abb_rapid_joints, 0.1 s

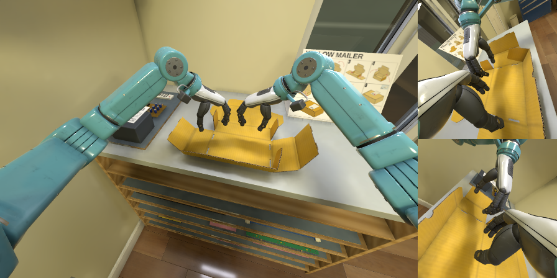R joints 84 9 -50 63 75 -81 -30, 612 -13 991, 2 -1 -100, 30 95 0, 44, tips 15 18 124, 21 77 125, 4 77 125. L joints 77 29 -47 90 72 -83 -1, 573 109 996, -6 -4 -100, -64 77 1, 70, tips 15 -5 125, 21 -89 125, 4 -91 125. Torso joints 255. Base. Head 14 43. Camera 170 21 1315, 71 18 -68, 25 -97 0
T_ROB_R: MoveAbsJ [84.3,9.5,-50.1,62.7,74.7,-80.8,-30.1], vmax, fine, tool0;
T_ROB_R: g_MoveTo 43.9;
T_ROB_R: Set_thumb [14.8,17.7,124.2];
T_ROB_R: Set_index [21.0,76.5,125.5];
T_ROB_R: Set_middle [3.8,76.7,125.2];
T_ROB_L: MoveAbsJ [77.0,29.3,-47.1,89.8,72.3,-82.9,-1.0], vmax, fine, tool0;
T_ROB_L: g_MoveTo 70.2;
T_ROB_L: Set_thumb [15.1,-4.9,124.5];
T_ROB_L: Set_index [21.0,-89.0,125.4];
T_ROB_L: Set_middle [4.2,-91.2,125.3];
Set_torso [254.7];
Set_base [0.0,0.0,0.0];
Set_head [14.4,42.9];

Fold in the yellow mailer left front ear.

T_ROB_R: MoveAbsJ [80.0,7.6,-51.2,60.8,72.4,-75.9,-30.8], vmax, fine, tool0;
T_ROB_R: g_MoveTo 49.6;
T_ROB_R: Set_thumb [14.8,15.7,124.2];
T_ROB_R: Set_index [21.0,77.5,125.5];
T_ROB_R: Set_middle [3.8,77.7,125.2];
T_ROB_L: MoveAbsJ [74.6,33.5,-46.0,97.3,70.2,-84.4,10.5], vmax, fine, tool0;
T_ROB_L: g_MoveTo 61.6;
T_ROB_L: Set_thumb [15.1,-9.9,124.5];
T_ROB_L: Set_index [21.0,-84.0,125.8];
T_ROB_L: Set_middle [4.2,-84.2,125.3];
Set_base [0.0,-0.1,0.0];
